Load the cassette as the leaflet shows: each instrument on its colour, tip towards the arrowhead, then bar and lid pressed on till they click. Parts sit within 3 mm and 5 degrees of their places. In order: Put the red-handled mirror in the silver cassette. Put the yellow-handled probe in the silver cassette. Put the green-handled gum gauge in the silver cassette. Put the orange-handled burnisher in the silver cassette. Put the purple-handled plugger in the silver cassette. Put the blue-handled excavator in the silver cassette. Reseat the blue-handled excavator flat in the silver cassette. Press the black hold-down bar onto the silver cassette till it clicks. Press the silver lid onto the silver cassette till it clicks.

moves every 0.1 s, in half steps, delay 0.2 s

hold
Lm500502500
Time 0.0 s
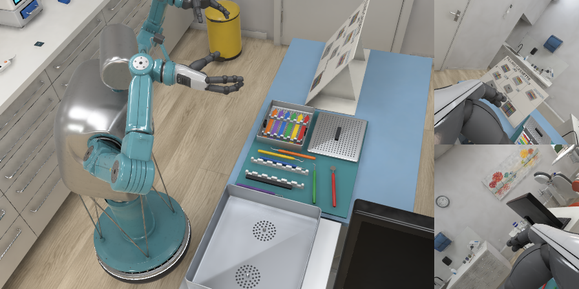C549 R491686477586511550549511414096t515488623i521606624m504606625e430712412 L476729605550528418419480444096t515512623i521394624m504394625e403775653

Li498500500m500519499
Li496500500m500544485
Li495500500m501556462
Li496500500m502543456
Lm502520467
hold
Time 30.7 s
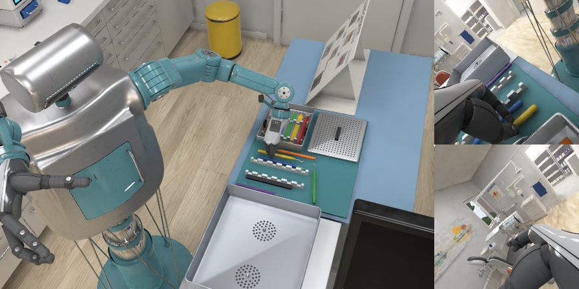C549 R434633333595510471470511405096t515488623i521606624m504606625e345666341 L522803501500600500535500594000t515463625i516444626m507456574e470736543

L471502511t500498499e479496515
L473502511i500502499
L478500509t501498499
L488498505
L498496500i500503499
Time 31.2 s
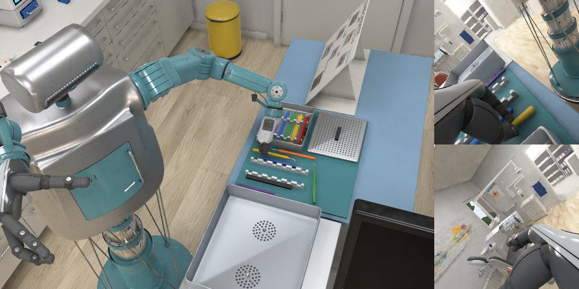C549 R434633333595510471470511405096t515488623i521606624m504606625e345666341 L516803503500600500535500594000t514463624i516443626m507456574e464735546

L502490498t501496499i501504499
L500486500t500496499
L494480502t499500500i500499500
L490474504498500502500t499506501i499494501
L488472505t500509501i499491501
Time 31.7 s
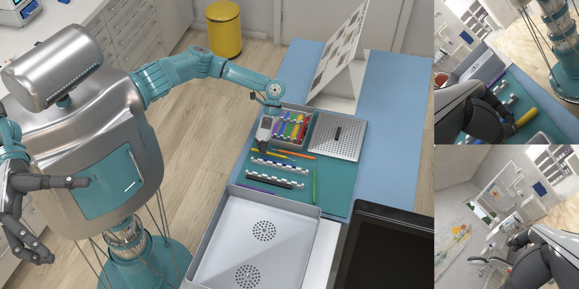C549 R434633333595510471470511405096t515488623i521606624m504606625e345666341 L515801503500600500535500594000t516460624i517446625m507456574e463735547

L488474507
L494484502498500500500
L498494500
hold
hold
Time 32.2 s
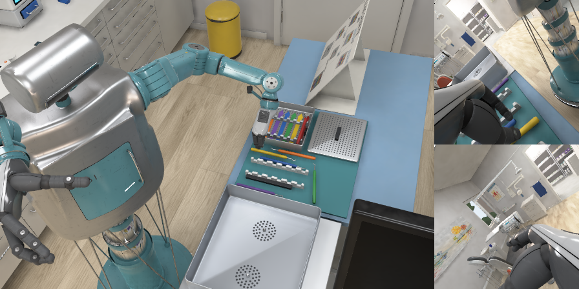C549 R434633333595510471470511405096t515488623i521606624m504606625e345666341 L512795504500600498535502594007t515469625i516438626m507456574e460733549

L498518502500502500500
L498536502500504500500
L500538500
L500530500
L500522500
L500514500
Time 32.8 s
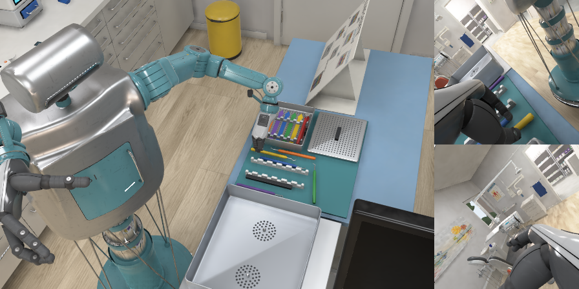C549 R434633333595510471470511405096t515488623i521606624m504606625e345666341 L512800505500600498537502593007t515469625i516437626m507456574e460735548

L500508500
hold
Lt500496500i500504500
Lt500494500i500506500
hold
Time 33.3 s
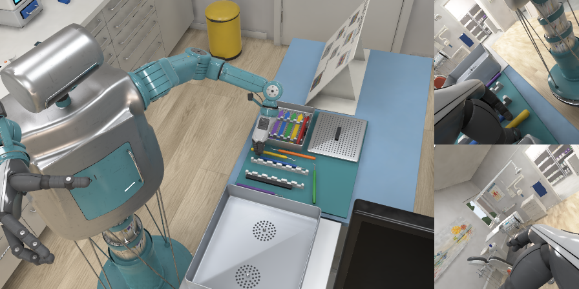C549 R434633333595510471470511405096t515488623i521606624m504606625e345666341 L512804505500600498537502593008t515469625i516437626m507456574e461736547

Lt500493500i501507500
Lt500492499i501506500
Lt500491499
Lt500493498i501505498
Lt501489496i502510496m500500498
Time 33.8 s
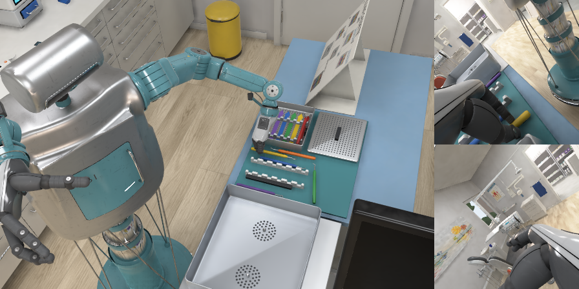C549 R434633333595510471470511405096t515488623i521606624m504606625e345666341 L512803505500600499537501593001t515466626i516444627m507456574e461736547

Lt501485494i502514494m500500497
Lt501484495m500500497
Lm500500497
L500498500m500500497
L500494500i502512496m500500497
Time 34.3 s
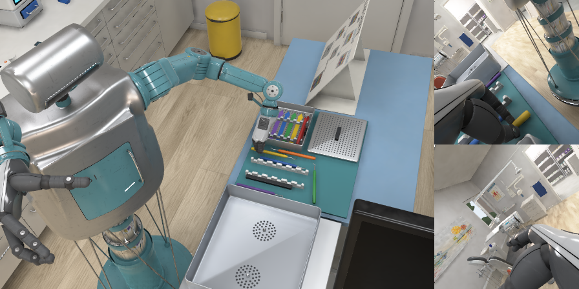C549 R434633333595510471470511405096t515488623i521606624m504606625e345666341 L512804505500600499537501593000t515466625i516446626m507456571e461736547

L500482500e502488506
L498468500i502513495m500500497
L500454500
L500448500
L500466500m500500497e496498502
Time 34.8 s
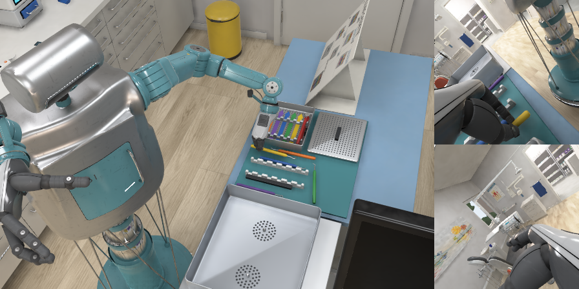C549 R434633333595510471470511405096t515488623i521606624m504606625e345666341 L512799505500600498537501593000t515464625i516445626m507456567e460734548

L500488500e498506498
hold
Lt502486495m500499498
L500496500500498500500
L504480502503490490500e478508503
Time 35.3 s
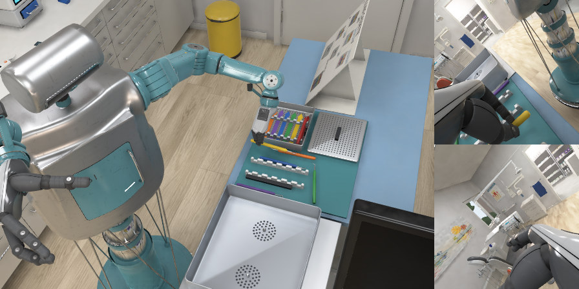C549 R434633333595510471470511405096t515488623i521606624m504606625e345666341 L512793505500600498537502593000t515465625i516445626m507456564e459733549

L510462503505478480500e456518504
L518460509505466474500e442522505
L525470513505456470500
L533478514499446474500
L541482516493436480500
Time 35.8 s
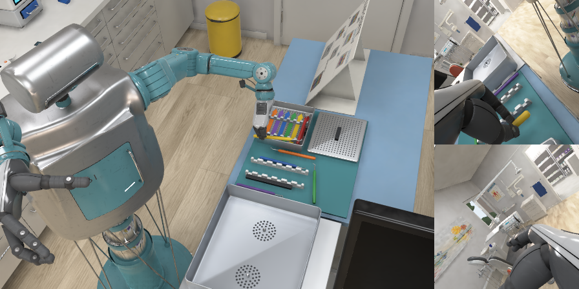C549 R434633333595510471470511405096t515488623i521606624m504606625e345666341 L515786506515599503517494598000t515465625i516445626m507455562e451736550

L545488520487432485500
L547492520483432489500
L545498520484432491500
L547502520484432491500
L545508520482434495500
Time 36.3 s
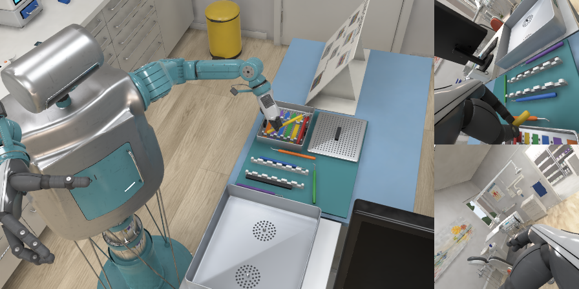C549 R434633333595510471470511405096t515488623i521606624m504606625e345666341 L527782511526596507458504591000t515465625i516445626m507455562e440743547

L541514518482438499500e499534472
L537516514484448503500e511526475
L533518512484456509500
L527518511487464513500
L520522509489472513500
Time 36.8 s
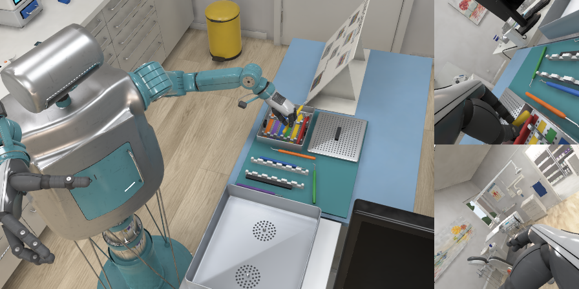C549 R434633333595510471470511405096t515488623i521606624m504606625e345666341 L538785516523597506417516553000t515465625i516445626m507455562e439752540

L516528507491478512500
L512530505495484510500
L506520502498492506500
hold
L500500500500500500500
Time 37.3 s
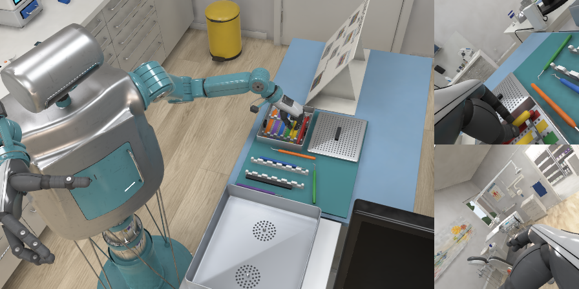C549 R434633333595510471470511405096t515488623i521606624m504606625e345666341 L543791518511599501406510532000t515465625i516445626m507455562e445756536

hold
L500502500
L500518502t503486496
L500534502502500500500
L500534500
L500528500
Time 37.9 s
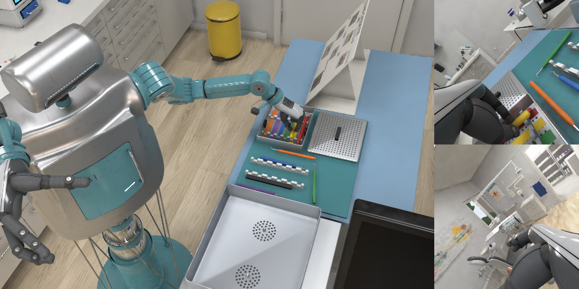C549 R434633333595510471470511405096t515488623i521606624m504606625e345666341 L543794518510599501406509532000t515465625i516445626m507455562e445756535

L500520500
L500514500t502489497i502510497
Lt501496499i501503499
Lt500501500i500499500
Lt500501500
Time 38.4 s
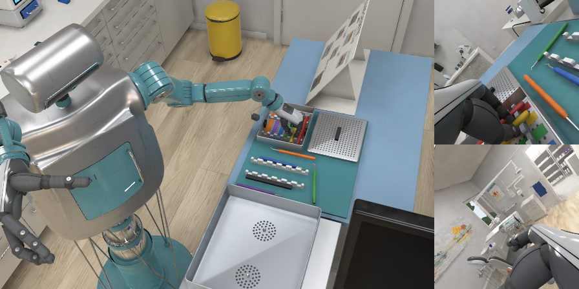C549 R434633333595510471470511405096t515488623i521606624m504606625e345666341 L543800518510599502406509532000t516465625i516445626m507455562e444758534

Lt500502500i499498500
Lt500502500i499498500
Lt500504499i499494499m500500502
Lt500502499i499495499
Lt500500499m500500505
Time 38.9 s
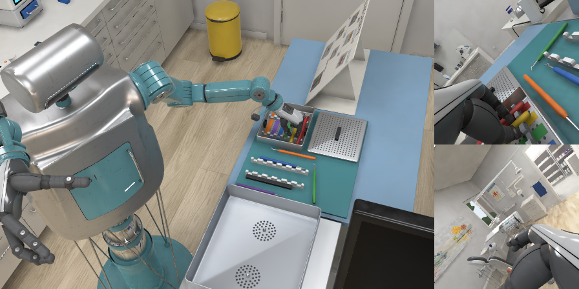C549 R434633333595510471470511405096t515488623i521606624m504606625e345666341 L543800518511599502406509532004t515468625i516443626m507455562e444758534

Lm500501508
L500502500498500498500i500498501
L498502500494502490500t500499500m499499504
L494502502489502483500m499500502
L494504502487504477500m500500502
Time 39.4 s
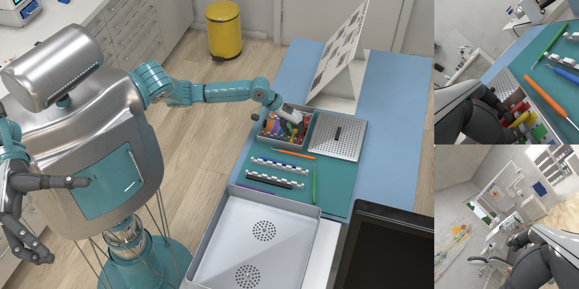C549 R434633333595510471470511405096t515488623i521606624m504606625e345666341 L543800518512599501406511532006t515469624i516440625m507456571e444758534

L494504504487504477500
L494504504487504477500i499499500m500500502
L494504504489504479500
L498502502493502486500i500501500
Li500501500
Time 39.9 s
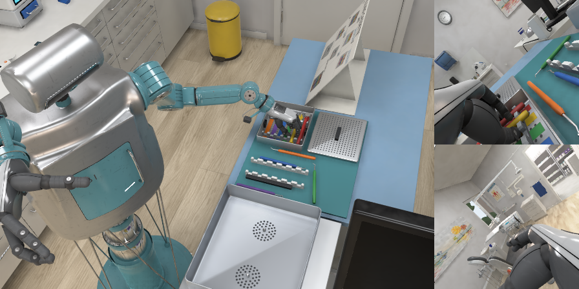C549 R434633333595510471470511405096t515488623i521606624m504606625e345666341 L542801518532594488412534533006t515468624i515438626m506456573e436760532

L500500500
Lt499497500i500503500
Lt500495500i501506500
hold
Lt500495500i501506500
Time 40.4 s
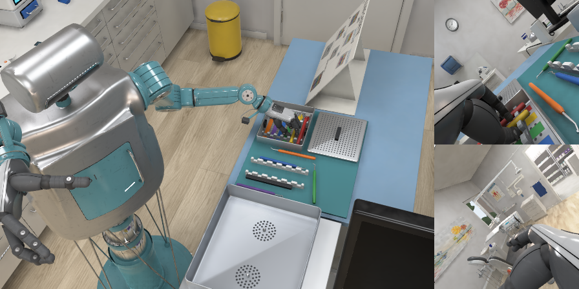C549 R434633333595510471470511405096t515488623i521606624m504606625e345666341 L542801519535593487413538533004t515467624i515440626m506456574e434760532

Lt500498499i500504498
Lt500494498i501508497m500501498
Lt501489496i502512495m500500497
Lt501488496
Lt501488496i502512496m500500497
